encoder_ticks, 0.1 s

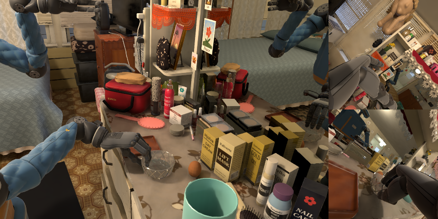R joints 37 29 -57 97 -29 -82 85, 602 -252 858, 49 -29 -82, 71 -41 57, 10, tips 17 33 124, 25 60 125, 6 60 124, -14 67 121. L joints 49 14 -22 141 3 -91 116, 512 121 1289, 68 -73 0, -73 -68 3, 96, tips 17 13 122, 29 -106 124, 6 -107 125, -18 -107 121. Torso joints 369. Camera 412 -878 1369, 34 82 -45, 93 -36 4
2464,2383,1405,3151,1713,1111,3018,10,17,33,124,25,60,125,6,60,124,-14,67,121,2610,2210,1798,3654,2085,1014,3371,96,17,13,122,29,-106,124,6,-107,125,-18,-107,121,369

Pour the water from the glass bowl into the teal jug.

2464,2383,1405,3151,1713,1111,3018,5,17,37,124,25,60,125,6,56,124,-14,67,121,2610,2210,1798,3654,2085,1014,3371,96,17,13,122,29,-106,124,6,-107,125,-18,-107,121,369
